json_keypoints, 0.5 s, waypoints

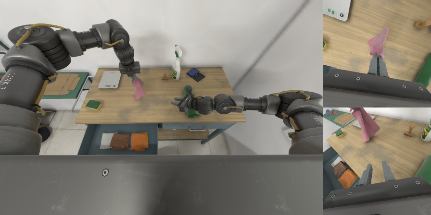R 509 -84 1003, 52 62 -58, 77 -64 0, 29. L 642 179 1074, 20 2 -98, 9 -100 0, 3. Base. Head 0 59. Camera 118 -1 1573, 52 0 -86, 0 -100 0
{"right": {"points": [446.6, -159.0, 1073.0, 490.3, -68.3, 1003.2, 528.0, -99.8, 1003.1]}, "left": {"points": [617.7, 176.5, 1191.4, 643.1, 167.6, 1073.9, 641.0, 190.4, 1074.0]}, "base": [0.0, 0.0, 0.000], "head": [-0.002, 1.028]}

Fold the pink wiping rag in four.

{"right": {"points": [423.0, -155.0, 1028.8, 476.1, -53.6, 986.6, 510.4, -81.0, 986.7]}, "left": {"points": [599.5, 152.0, 1260.1, 614.8, 142.7, 1141.0, 613.9, 162.7, 1141.0]}}
